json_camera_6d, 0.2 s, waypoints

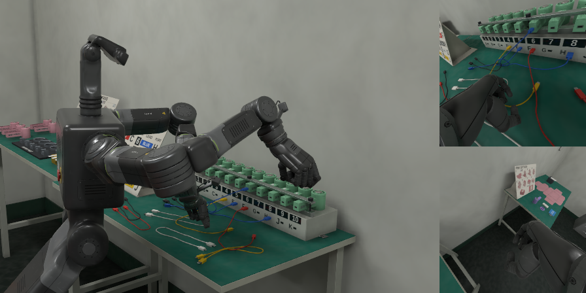R 202 102 1451, 4 86 51, 86 23 -45, 11, tips 17 29 106, 17 66 108, 6 43 74, -10 40 65, -21 39 60. L -39 274 1954, 33 91 24, 3 24 -97, 11, tips 17 -29 106, 17 -65 108, 6 -43 74, -10 -40 66, -21 -39 60. Base. Camera 776, 1 -97 -25
{"right": {"position": [0.202, 0.102, 1.451], "rotation": [0.506, -0.459, 0.730, 0.862, 0.231, -0.452], "gripper": 0.011, "thumb": [0.017, 0.029, 0.106], "index": [0.017, 0.066, 0.108], "middle": [0.006, 0.043, 0.074], "ring": [-0.010, 0.040, 0.065], "little": [-0.021, 0.039, 0.060]}, "left": {"position": [-0.039, 0.274, 1.954], "rotation": [0.944, -0.325, -0.054, 0.028, 0.242, -0.970], "gripper": 0.011, "thumb": [0.017, -0.029, 0.106], "index": [0.017, -0.065, 0.108], "middle": [0.006, -0.043, 0.074], "ring": [-0.010, -0.040, 0.066], "little": [-0.021, -0.039, 0.060]}, "base": [0.000, 0.000, 0.000]}

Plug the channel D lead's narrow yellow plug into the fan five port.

{"right": {"position": [0.202, 0.102, 1.452], "rotation": [0.506, -0.459, 0.730, 0.862, 0.231, -0.452], "gripper": 0.011, "thumb": [0.017, 0.029, 0.106], "index": [0.017, 0.065, 0.108], "middle": [0.006, 0.044, 0.074], "ring": [-0.010, 0.040, 0.065], "little": [-0.021, 0.039, 0.060]}, "left": {"position": [-0.036, 0.291, 1.959], "rotation": [0.944, -0.324, -0.054, 0.028, 0.242, -0.970], "gripper": 0.011, "thumb": [0.017, -0.029, 0.106], "index": [0.017, -0.066, 0.107], "middle": [0.006, -0.043, 0.074], "ring": [-0.010, -0.040, 0.066], "little": [-0.021, -0.039, 0.060]}, "base": [0.000, 0.000, 0.000]}
